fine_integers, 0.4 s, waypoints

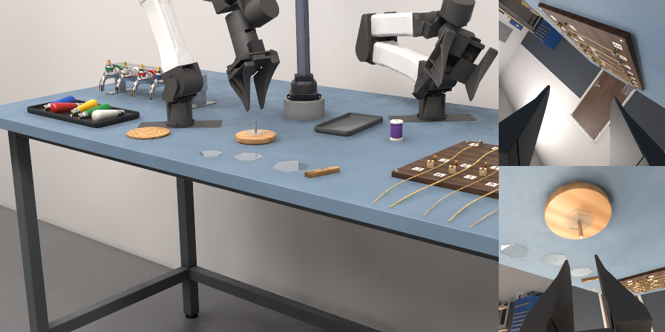R 231 -121 81, 44 24 -86, -46 89 2, 32. L 268 304 110, 95 -3 -30, -10 91 -41, 75. Camera 1998 -108 461, -96 -1 -28, -1 100 -3
23065,-12140,8108,-6147,25516,1884,3161,26849,30359,11014,-3856,18499,-3279,7500

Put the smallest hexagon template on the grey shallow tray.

22638,-11709,3057,-5969,25545,1689,3161,26848,30361,11014,-3856,18499,-3279,7500
